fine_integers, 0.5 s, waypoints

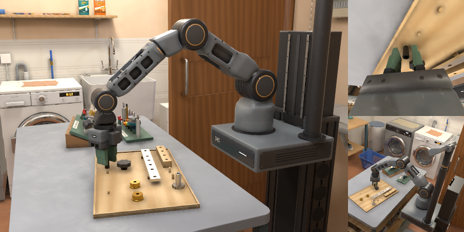R 603 1 39, 0 0 -100, -82 -57 0, 27. Base. Camera 804 1060 439, -36 -90 -24, -93 38 0
60259,145,3860,-27807,14595,-3,2747,0,0,0

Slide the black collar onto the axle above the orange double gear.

60275,152,3641,-27806,14595,-4,170,-1,0,2
